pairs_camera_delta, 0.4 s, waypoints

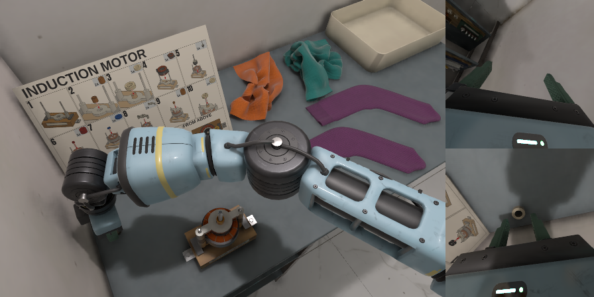R -251 170 659, -13 60 79, 47 74 -48, 45. L 169 797 505, -60 20 78, -33 82 -46, 110. Base. Camera 1507, 0 -54 -84

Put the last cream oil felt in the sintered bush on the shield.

R: position x=-1 y=+11 z=+21 rotation rx=+0.0 ry=-0.1 rz=-0.4 grip=-4 | L: position x=+0 y=+0 z=+0 | base forward=+0 left=+0 turn_left=+0.0
